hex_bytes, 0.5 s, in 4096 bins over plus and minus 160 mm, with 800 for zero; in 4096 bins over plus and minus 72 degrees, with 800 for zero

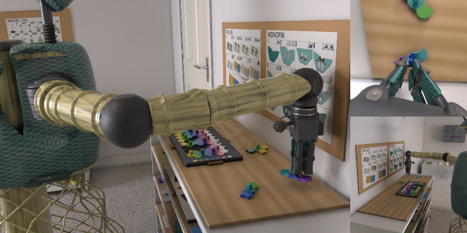R 328 408 927, 0 100 0, 5 0 100, 12. Base. Camera 479, -1 26 97, 100 5 0

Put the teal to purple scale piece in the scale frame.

B81C2170B8028034D2FFF800800800
